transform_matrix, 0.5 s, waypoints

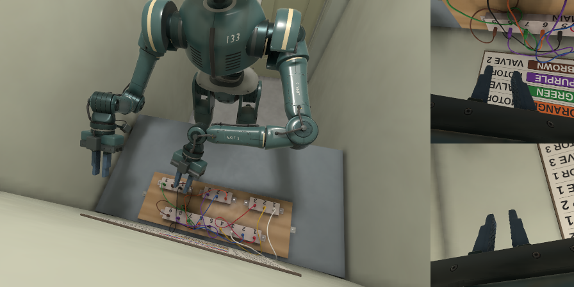R 577 -254 324, 82 0 -57, 0 100 0, 22. L 541 -32 198, 71 -20 -68, 27 96 0, 30. Base. Camera 672 170 906, -41 -16 -90, -24 97 -6
right matrix: -0.570 -0.003 0.822 0.577 0.001 1.000 0.004 -0.254 -0.822 0.003 -0.570 0.324; gripper: 0.022
left matrix: -0.651 0.273 0.708 0.541 0.182 0.962 -0.204 -0.032 -0.737 -0.004 -0.676 0.198; gripper: 0.030
base: 0.000 0.000 0.000

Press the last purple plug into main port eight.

left matrix: -0.652 0.272 0.708 0.536 0.183 0.962 -0.202 -0.033 -0.736 -0.002 -0.677 0.207
